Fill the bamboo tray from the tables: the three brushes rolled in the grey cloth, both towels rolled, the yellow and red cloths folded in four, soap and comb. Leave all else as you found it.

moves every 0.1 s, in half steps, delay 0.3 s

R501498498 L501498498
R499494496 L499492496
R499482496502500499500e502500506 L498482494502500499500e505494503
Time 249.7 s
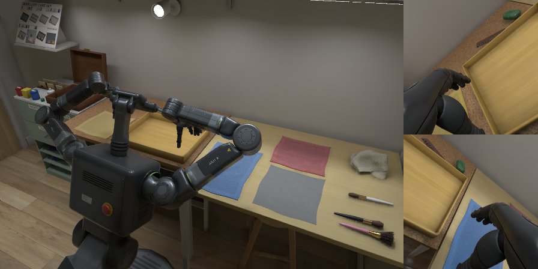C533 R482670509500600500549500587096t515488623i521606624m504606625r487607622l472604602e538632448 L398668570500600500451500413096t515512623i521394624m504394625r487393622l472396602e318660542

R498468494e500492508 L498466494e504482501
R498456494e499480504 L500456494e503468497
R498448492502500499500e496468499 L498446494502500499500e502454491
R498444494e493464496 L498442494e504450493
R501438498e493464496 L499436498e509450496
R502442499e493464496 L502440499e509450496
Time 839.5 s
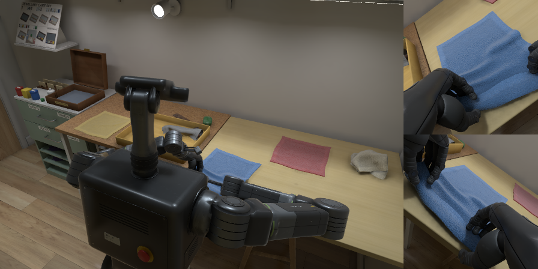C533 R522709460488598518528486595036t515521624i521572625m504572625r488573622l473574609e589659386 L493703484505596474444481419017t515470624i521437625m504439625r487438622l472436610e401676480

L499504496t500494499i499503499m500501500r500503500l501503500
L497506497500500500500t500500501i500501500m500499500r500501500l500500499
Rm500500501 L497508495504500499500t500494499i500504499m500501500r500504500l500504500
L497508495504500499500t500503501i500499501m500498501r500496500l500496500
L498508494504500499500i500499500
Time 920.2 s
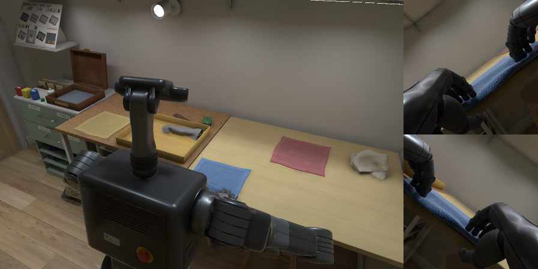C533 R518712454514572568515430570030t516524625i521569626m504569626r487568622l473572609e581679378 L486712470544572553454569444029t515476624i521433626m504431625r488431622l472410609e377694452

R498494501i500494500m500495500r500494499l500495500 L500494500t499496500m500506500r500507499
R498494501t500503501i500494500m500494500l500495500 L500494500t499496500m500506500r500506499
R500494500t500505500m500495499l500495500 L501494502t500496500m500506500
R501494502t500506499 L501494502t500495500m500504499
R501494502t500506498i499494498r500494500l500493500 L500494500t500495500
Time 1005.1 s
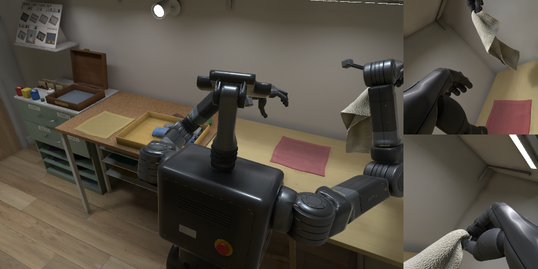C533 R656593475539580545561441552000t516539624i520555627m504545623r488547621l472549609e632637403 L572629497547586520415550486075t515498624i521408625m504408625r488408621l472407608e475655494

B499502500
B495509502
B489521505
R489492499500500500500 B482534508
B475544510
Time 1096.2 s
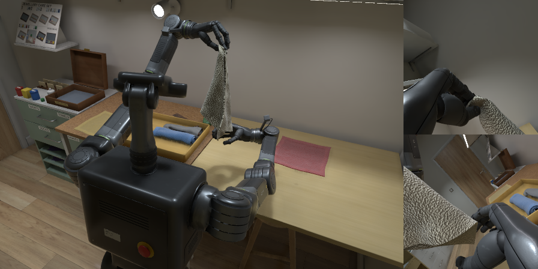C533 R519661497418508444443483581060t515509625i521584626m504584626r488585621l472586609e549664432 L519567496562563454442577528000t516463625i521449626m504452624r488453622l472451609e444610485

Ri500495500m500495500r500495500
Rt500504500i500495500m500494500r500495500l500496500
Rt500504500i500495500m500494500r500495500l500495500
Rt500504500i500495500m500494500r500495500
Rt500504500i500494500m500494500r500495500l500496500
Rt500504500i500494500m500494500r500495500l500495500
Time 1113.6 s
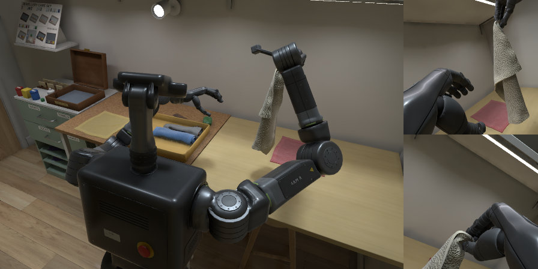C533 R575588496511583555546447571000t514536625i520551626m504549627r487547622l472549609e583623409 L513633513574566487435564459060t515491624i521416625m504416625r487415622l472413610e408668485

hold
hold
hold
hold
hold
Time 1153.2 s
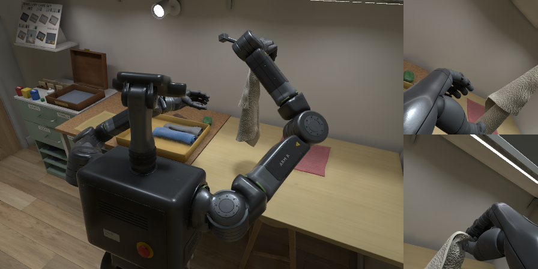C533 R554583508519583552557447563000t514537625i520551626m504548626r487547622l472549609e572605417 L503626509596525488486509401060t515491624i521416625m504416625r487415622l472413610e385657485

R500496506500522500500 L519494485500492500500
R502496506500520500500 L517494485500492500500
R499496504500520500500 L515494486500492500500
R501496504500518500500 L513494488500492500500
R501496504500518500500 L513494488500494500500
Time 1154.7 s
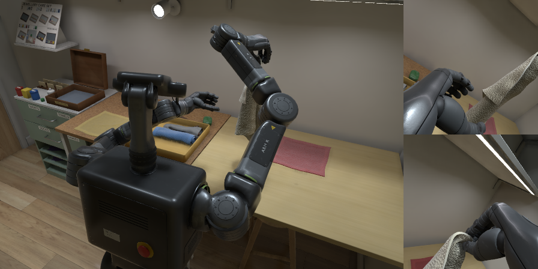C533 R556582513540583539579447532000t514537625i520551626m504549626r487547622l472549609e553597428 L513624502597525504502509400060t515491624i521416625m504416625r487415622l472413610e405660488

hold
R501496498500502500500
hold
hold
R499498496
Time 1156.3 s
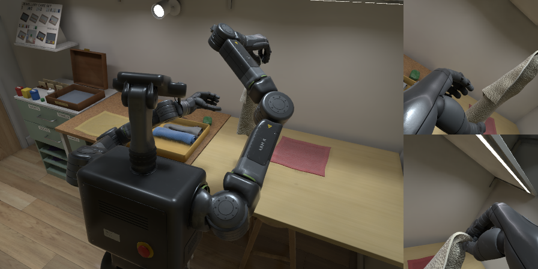C533 R556582513542583537580447529000t514537625i520551626m504549626r487547622l472549609e551596429 L515624502597525506504509400060t515491624i521416625m504416625r487415622l472413610e407659489

hold
hold
hold
hold
hold
hold
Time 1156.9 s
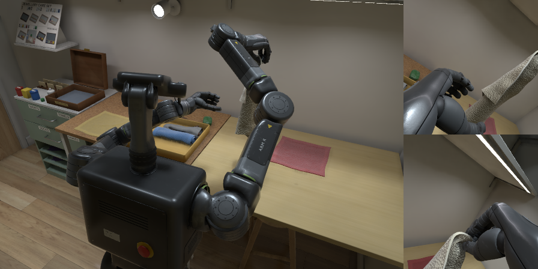C533 R556582513542583537580447529000t514537625i520551626m504549626r487547622l472549609e551596429 L515624502597525506504509400060t515491624i521416625m504416625r487415622l472413610e407659489

hold
hold
hold
hold
hold
hold
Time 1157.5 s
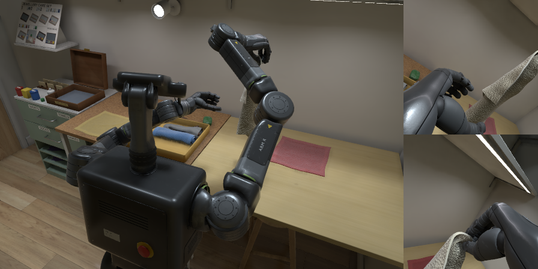C533 R556582513542583537580447529000t514537625i520551626m504549626r487547622l472549609e551596429 L515624502597525506504509400060t515491624i521416625m504416625r487415622l472413610e407659489

hold
hold
hold
hold
hold
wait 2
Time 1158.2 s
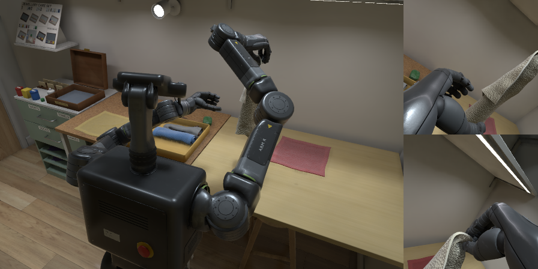C533 R556582513542583537580447529000t514537625i520551626m504549626r487547622l472549609e551596429 L515624502597525506504509400060t515491624i521416625m504416625r487415622l472413610e407659489

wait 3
L511502493500492500500
L520504489500486500500
L527504483502482499500
L527504485502480499500
L527504485500480500500
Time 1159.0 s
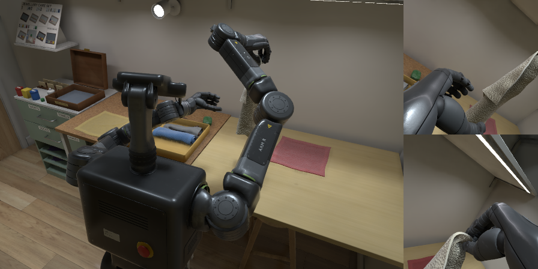C533 R556582513542583537580447529000t514537625i520551626m504549626r487547622l472549609e551596429 L516624501596525510508509401060t515491624i521416625m504416625r487415622l472413610e411660488

L527504485500480500500
L525502485500482500500e557492496
L525504485500482500500e554490494
L525502485500482500500
L527504483500480500500
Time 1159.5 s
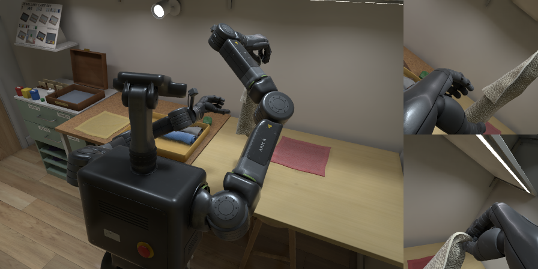C533 R556582513542583537580447529000t514537625i520551626m504549626r487547622l472549609e551596430 L523626498593525526525509404060t515491624i521416625m504416625r487415622l472413610e425661487

L527504485500480500500
L527504485500480500500
L526504487500482500500
L525504485500482500500
L524504488500482500500e549486483
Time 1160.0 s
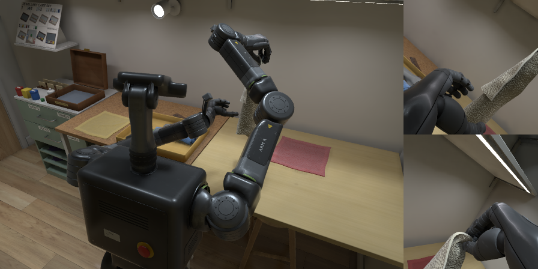C533 R556582513542583537580447529000t514537625i520551626m504549626r487547622l472549609e551596429 L529627496588525540539509408060t515491624i521416625m504416625r487415622l472413610e437659485

L523502486500482500500
L514500492500488500500
L505500495
L498498499500498500500
hold
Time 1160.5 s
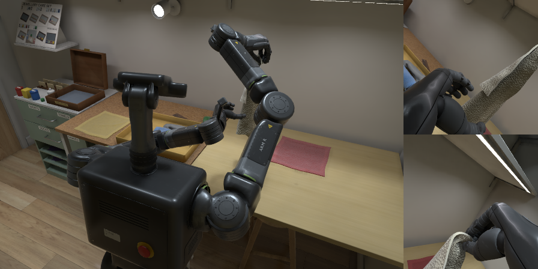C533 R556582513542583537580447529000t514537625i520551626m504549626r487547622l472549609e551596429 L535629493581525553552509415060t515491624i521416625m504416625r487415622l472413610e449657481

hold
hold
hold
hold
hold
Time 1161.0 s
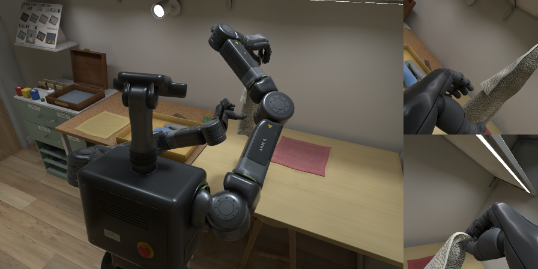C533 R556582513542583537580447529000t514537625i520551626m504549626r487547622l472549609e551596429 L535629493580525554554509416060t515491624i521416625m504416625r487415622l472413610e451657480

hold
hold
hold
hold
hold
hold
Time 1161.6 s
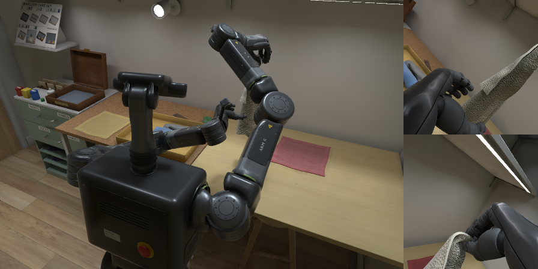C533 R556582513542583537580447529000t514537625i520551626m504549626r487547622l472549609e551596429 L535629493580525554553509416060t515491624i521416625m504416625r487415622l472413610e451657480

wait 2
R501502496497496505500 L490502501500506500500
R502508491494492510500 L480506503500514500500
R503510489495490514500 L474508505500518500500
R501510489495488514500 L474506505500518500500
R502510491495488514500e522506488 L476506502500516500500
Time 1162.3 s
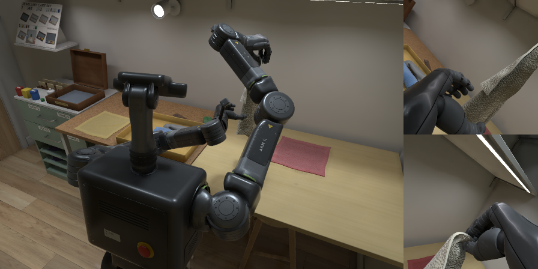C533 R556583513540584537580449530000t514537625i520551626m504549626r487547622l472549609e552597429 L534629493582525552551509415060t515491624i521416625m504416625r487415622l472413610e448658481

R504512491493488512500 L476508502500516500500
R503510489493490512500 L476508502502518499500e444510515
R503510489493490512500 L474508505502518499500
R503510489495490514500 L474508505500518500500
R503510489495488514500 L476506502500518500500
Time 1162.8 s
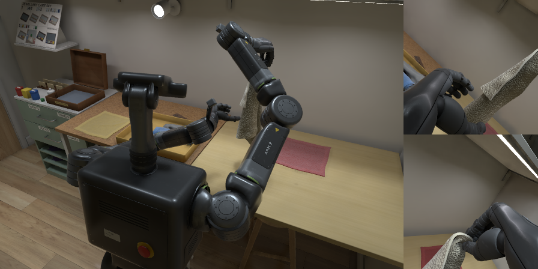C533 R557586511528589536582458539000t514537625i520551626m504549626r487547622l472549609e556598427 L529631494588525541540509409060t515491624i521416625m504416625r487415622l472413610e439662484

R505510488495488514500 L476506502500518500500
R504512491495488512500 L476508502500516500500
R504512491495490512500 L476508504500516500500
R504510491493490512500 L476508504500516500500
R504510491493488514500 L476508504500518500500e440500501
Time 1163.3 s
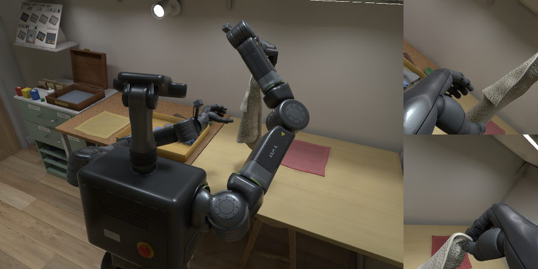C533 R558590509513593534582471550000t514536625i520551626m504549626r487547622l472549609e561601425 L523634495593525525524509403060t515491624i521416625m504416625r487415622l472413610e422665486

R504512491493488514500 L478506504500518500500e440496499
R506512490493490512500 L484506502500516500500e450498497
R503510489493492512500 L492508500500516500500e460500496
R503510489491492513500 L496510501500516500500e467500498
R506510490489492513500 L497508503500516500500e468498498
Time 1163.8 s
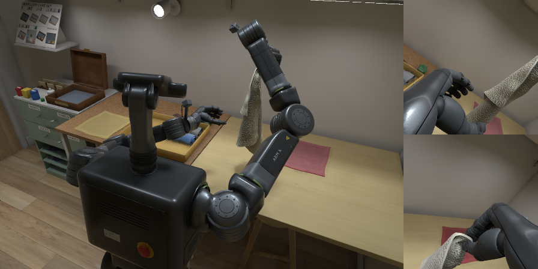C533 R558593507500595530579482558000t514536625i520551626m504548626r487547622l472549609e564603424 L518636496596525513511509401060t515491624i521416625m504416625r487415622l472413610e411665486

R506510492489492513500 L497506503500514500500e470498497
R506510490491492513500 L496506501500514500500
R506510490491492513500 L496508501500516500500
R506510490489492513500 L497508503500516500500
R506510490489492513500 L497508503502514499500
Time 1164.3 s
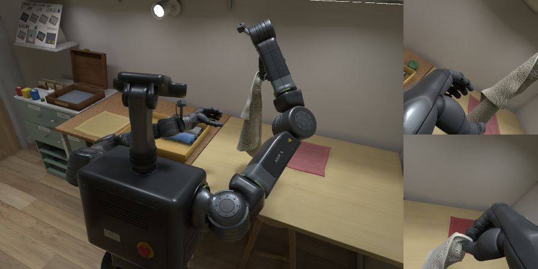C533 R559596505488597522576495565000t514536625i520551626m504548626r487547622l472549609e565604423 L517638496597525500498509400060t515491624i521416625m504416625r487415622l472413610e402665486

R506510490489492513500 L496508501500514500500
R505510488491492513500 L498508501500516500500
R506510490491492513500 L498508501500516500500
R506510490491492513500 L498508501500516500500
R504510491489492513500 L496508501500514500500
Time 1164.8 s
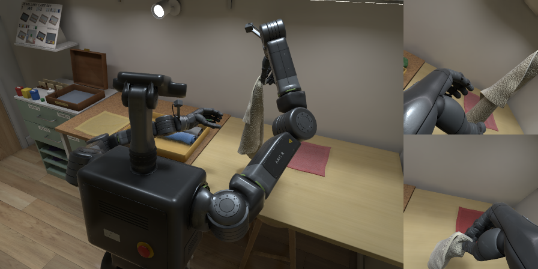C533 R560599503476596512571509570000t514536625i520551626m504548626r487547622l472549609e566605423 L517641497596525488485509402060t515491624i521416625m504416625r487415622l472413610e396664485

R504510491488492511500 L496508501500514500500e480480501
R504510491490492511500 L498508501500516500500e480478503
R504510491491492513500 L499506502500516500500e483474505
R506512490491492513500 L499508502500516500500
R506512490489492513500 L499508502502514499500
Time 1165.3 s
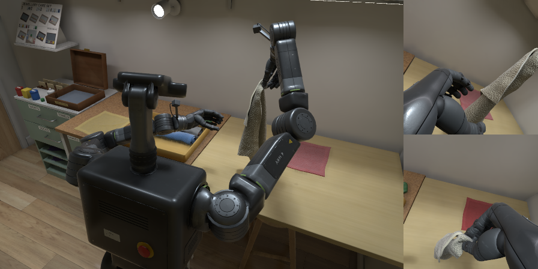C533 R561603500464593500564524573000t514536625i520551626m504548626r487547622l472549609e565605424 L516644497593525474471509405060t515491624i521416625m504416625r487415622l472413610e389659485

R504510491490492511500 L498508501502514499500
R502506491494494508500
R500500494 L498500499500504500500
L499498496
hold
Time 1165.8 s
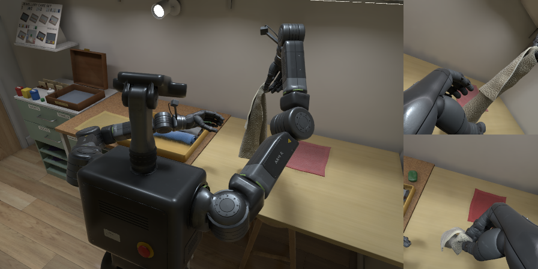C533 R562606498455589491556536574000t514536625i520551626m504548626r487547622l472549609e564605424 L516646497590525463460510409060t515491624i521416625m504416625r487415622l472413610e387655486

hold
hold
hold
hold
hold
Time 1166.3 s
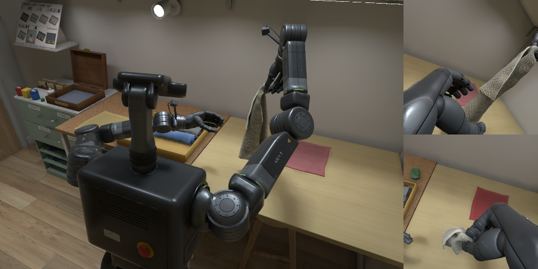C533 R562606498454588490555537575000t514536625i520551626m504548626r487547622l472549609e564605424 L515646497589525462458509410060t515491624i521416625m504416625r487415622l472413610e386653486

hold
L499498498
hold
hold
hold
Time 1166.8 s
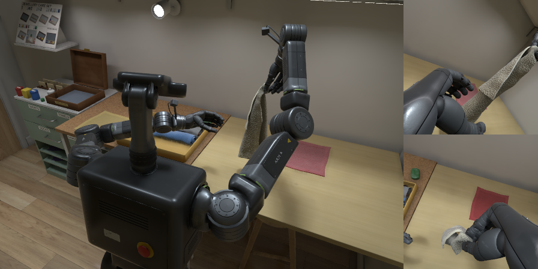C533 R562606498454588490555537575000t514536625i520551626m504548626r487547622l472549609e564605424 L515646497589525462458509410060t515491624i521416625m504416625r487415622l472413610e386653486

hold
hold
hold
hold
hold
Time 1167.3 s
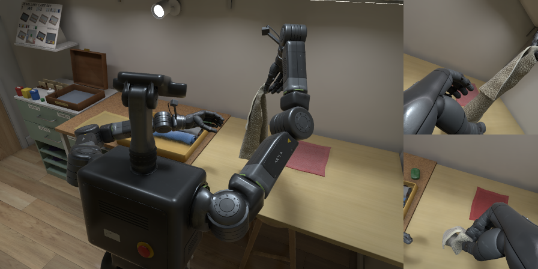C533 R562606498454588490555537575000t514536625i520551626m504548626r487547622l472549609e564605424 L515646497589525462458509410060t515491624i521416625m504416625r487415622l472413610e386653486

hold
hold
hold
hold
hold
